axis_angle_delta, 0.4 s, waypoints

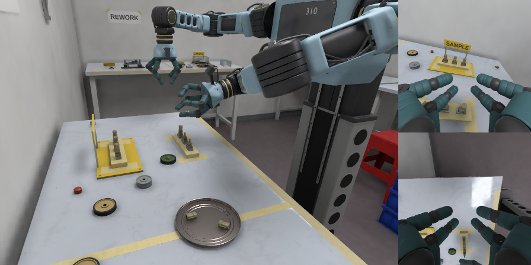R 412 -349 154, 0 0 -100, -100 3 0, 34, tips 19 -25 110, 19 25 110, -19 20 131, -19 -19 131. L 431 -106 126, 95 -8 -31, -1 -97 22, 34, tips 19 25 110, 19 -25 109, -19 -20 131, -19 20 131. Base. Camera 647 564 343, -36 -85 -40, -93 37 4

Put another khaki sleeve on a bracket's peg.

right position: 0.0 0.1 0.0; rotation: -0.97 0.26 0.02 0.1; gripper: 3.4; thumb: 0.0 0.0 0.0; index: 0.0 0.0 0.0; middle: 0.0 0.0 0.0; ring: 0.0 0.0 0.0
left position: 4.2 8.7 1.2; rotation: -0.84 0.37 0.39 38.9; gripper: 3.4; thumb: 0.0 0.0 0.0; index: 0.0 0.0 0.0; middle: 0.0 0.0 0.0; ring: 0.0 0.0 0.0
base: 0.0 0.0 0.0
